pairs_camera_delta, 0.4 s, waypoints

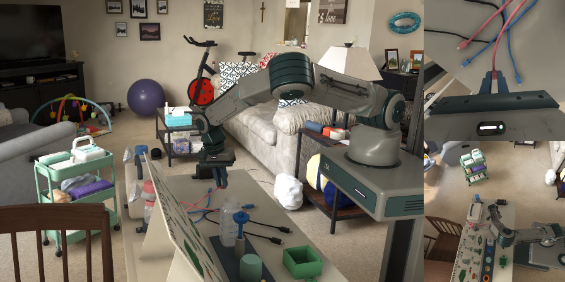R 33 140 1285, 18 91 37, -92 3 38, 12. Base. Camera 599, 1 -95 -31

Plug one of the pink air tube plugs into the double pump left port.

position x=-33 y=-4 z=-4 rotation rx=-6.3 ry=-42.7 rz=-2.1 grip=-12 | base forward=+0 left=+0 turn_left=+0.0
